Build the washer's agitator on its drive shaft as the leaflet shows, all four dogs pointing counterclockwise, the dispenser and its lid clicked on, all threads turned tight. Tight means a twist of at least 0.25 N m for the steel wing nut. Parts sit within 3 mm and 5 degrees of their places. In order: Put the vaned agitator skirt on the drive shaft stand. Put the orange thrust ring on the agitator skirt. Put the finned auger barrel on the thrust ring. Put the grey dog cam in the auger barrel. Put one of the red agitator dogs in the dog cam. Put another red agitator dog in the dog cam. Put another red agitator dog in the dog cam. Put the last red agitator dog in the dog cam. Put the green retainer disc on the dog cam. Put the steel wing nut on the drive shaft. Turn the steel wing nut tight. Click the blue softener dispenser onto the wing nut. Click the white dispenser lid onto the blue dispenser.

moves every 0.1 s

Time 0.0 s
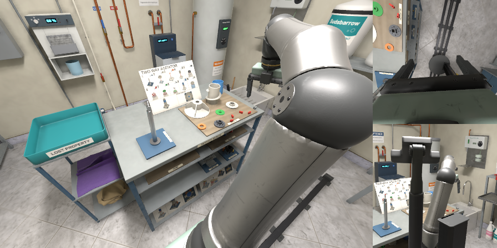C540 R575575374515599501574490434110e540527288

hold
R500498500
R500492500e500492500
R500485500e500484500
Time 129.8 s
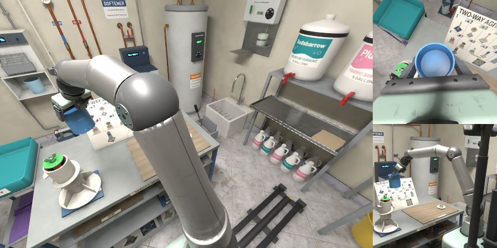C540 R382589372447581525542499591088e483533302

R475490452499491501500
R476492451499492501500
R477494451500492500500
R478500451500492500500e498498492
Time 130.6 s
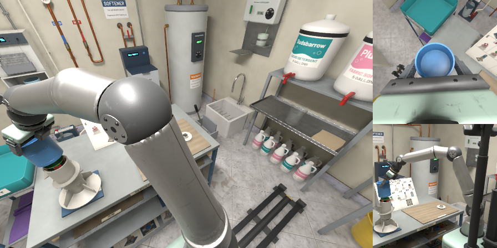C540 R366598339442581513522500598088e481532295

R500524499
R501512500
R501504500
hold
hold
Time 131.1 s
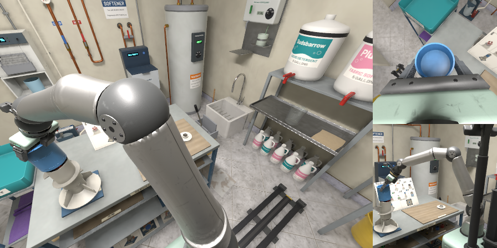C540 R366603339443581513522500598088e480533296

R499503501
R499506500
R501505500
R505502499
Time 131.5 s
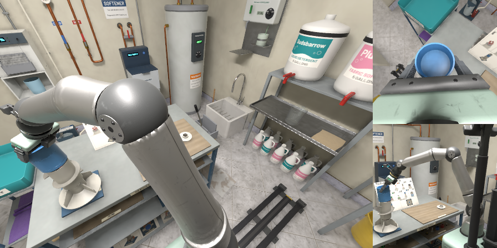C540 R366604339443581513522500598088e480533296

R504503499500500501500
R502505499
R502504500501500503500
R503502499501500505500
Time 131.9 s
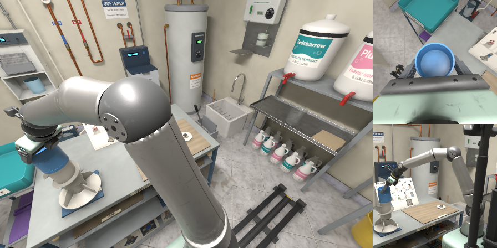C540 R367606338440579513522500598088e481532295

R504501499501500506500
R503502500501500506500
R502504500
R501507500
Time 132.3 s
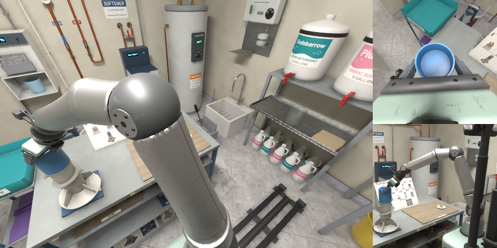C540 R368607338435574515522500598088e484531296

R500507500
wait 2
R499509500
R499512500
R499514500
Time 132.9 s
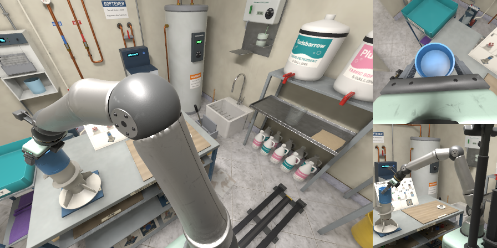C540 R368607338434573515522500598088e484531296

R500516500
R500516500
hold
R500512500
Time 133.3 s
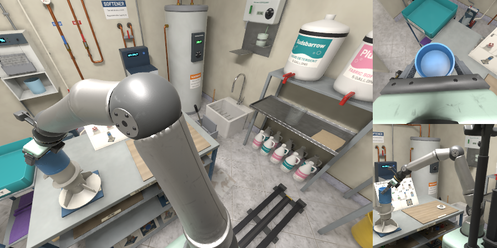C540 R368607338433573515522500597088e484531296

R500508500
R500504500
R500501500500499497518
R500500500500500498500
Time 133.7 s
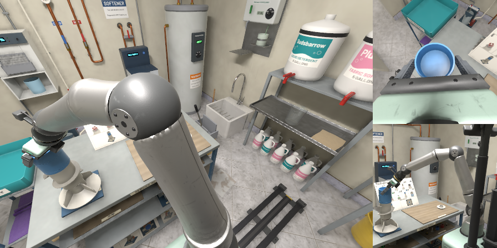C540 R368607338434574515522500598106e484531296

hold
hold
hold
hold
R500484500
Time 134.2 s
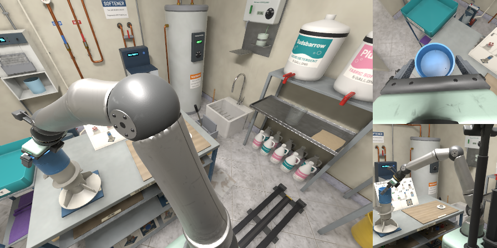C540 R368607338435574515522500597106e484531295

R502469502
R510468514499501499500
R519475528499502499500
R527489537500503499500
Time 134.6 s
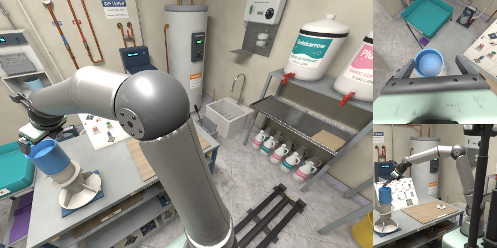C540 R373595345436575516524500597106e488529294

R532501540500503498460
R534508541499503498460
R535512540499503499471
R536514537500503499500
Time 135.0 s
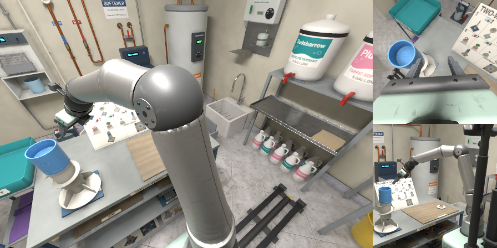C540 R388597362438576518528501596062e493529298

R537516537500503498500e511501513
R537517536500503498500e511502514
R538518535500503498500
R537519533499503498500
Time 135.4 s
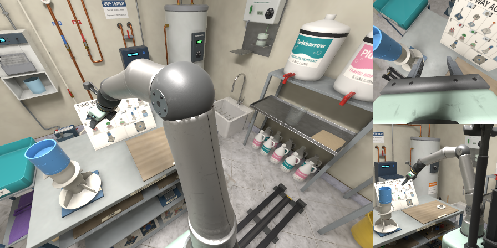C540 R405605378441578521533500594060e498529303

R538520533499503499500
R539521532500504499500
R540522530500504498500
R539522529499503498500
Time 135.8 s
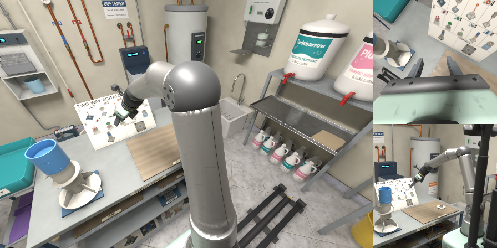C540 R420613391443579523537500593060e502531310

R540522529499503499500
R541523528500503499500
R540523526500503498500
R540525525499503498500e514510520
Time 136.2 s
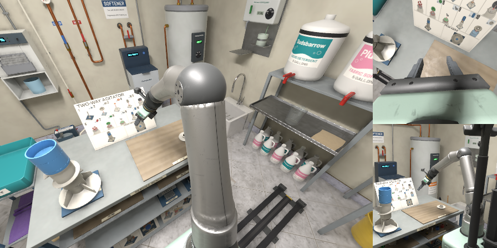C540 R441624405447581525542500591060e506535318

R541525525499503498500
R542525524499503499500
R541526522500503499500
R542527521500504498500
